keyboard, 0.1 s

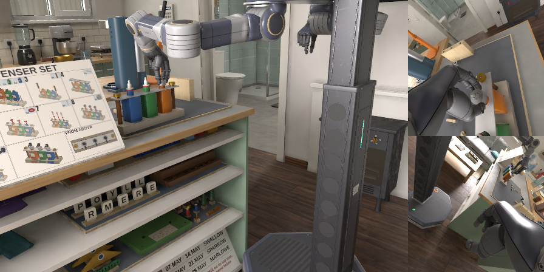R 506 153 1719, 0 100 0, -67 0 -74, 18, tips 15 24 124, 15 70 126, 7 43 74, -10 40 66, -21 39 59. L -167 206 1302, 0 100 0, -31 0 -95, 25, tips 15 -27 124, 24 -67 125, 6 -67 125, -11 -43 56, -22 -42 51. Base. Camera 1247, -1 32 95, 100 3 0

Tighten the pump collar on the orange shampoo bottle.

R> x1 L> e11 x15
